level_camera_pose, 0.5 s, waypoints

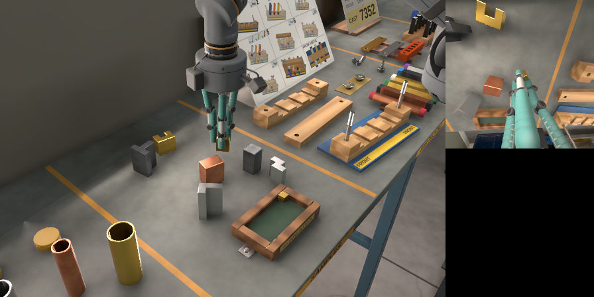R -4 510 736, 0 100 0, -9 0 100, 19. Base. Camera 567, 0 59 81, 100 0 0
R499628434500600500491500600019 B500500500

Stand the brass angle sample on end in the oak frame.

R502616418500600500456500590000
